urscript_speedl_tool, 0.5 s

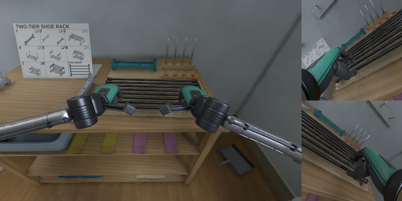R 129 341 367, 2 91 42, 4 -42 91, 22, tips 15 29 124, 24 65 125, 6 65 125, -10 40 66, -21 39 60. L -133 340 378, 2 91 42, -4 42 -91, 23, tips 15 -28 124, 24 -65 126, 6 -66 125, -10 -40 66, -22 -39 59. Base. Head 0 27. Camera 402, 0 66 75, 100 0 0

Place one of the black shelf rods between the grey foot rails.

speedl(in_tool([0.000, -0.014, 0.028, 0.00, 0.00, 0.01]), a=5) # right
rq_move(242) # right
set_thumb([0.000, 0.013, 0.000]) # right
set_index([0.000, -0.016, 0.000]) # right
set_middle([0.000, -0.013, 0.000]) # right
set_ring([0.000, 0.000, 0.000]) # right
set_little([0.000, 0.000, 0.000]) # right
speedl(in_tool([-0.001, 0.014, 0.029, 0.00, 0.00, 0.01]), a=5) # left
rq_move(235) # left
set_thumb([0.000, -0.013, 0.000]) # left
set_index([0.000, 0.003, -0.001]) # left
set_middle([0.000, 0.016, 0.000]) # left
set_ring([0.000, 0.000, 0.000]) # left
set_little([0.000, 0.000, 0.000]) # left
set_base([0.000, 0.000, 0.000])
set_head([0.00, 0.00])
